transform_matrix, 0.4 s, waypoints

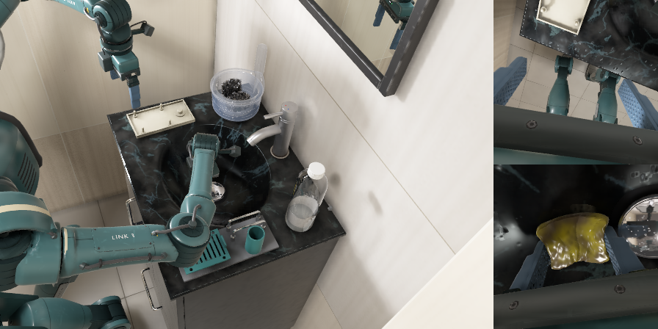R 556 -2 747, 19 35 -92, -12 -92 -37, 63. L 409 131 1011, 0 0 -100, 0 -100 0, 110. Base. Camera 138 -679 1758, 41 48 -78, 82 -56 9
right matrix: 0.976 -0.116 0.185 0.556 -0.176 -0.920 0.350 -0.002 0.129 -0.374 -0.918 0.747; gripper: 0.063
left matrix: 1.000 0.001 0.001 0.409 0.001 -1.000 0.000 0.131 0.001 0.000 -1.000 1.011; gripper: 0.110
base: 0.000 0.000 0.000

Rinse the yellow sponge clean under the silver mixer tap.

right matrix: 0.976 -0.111 0.188 0.565 -0.171 -0.924 0.341 -0.003 0.136 -0.365 -0.921 0.747; gripper: 0.062
left matrix: 1.000 0.005 0.023 0.416 0.006 -1.000 -0.022 0.127 0.023 0.022 -1.000 1.012; gripper: 0.070
base: -0.001 0.000 0.000
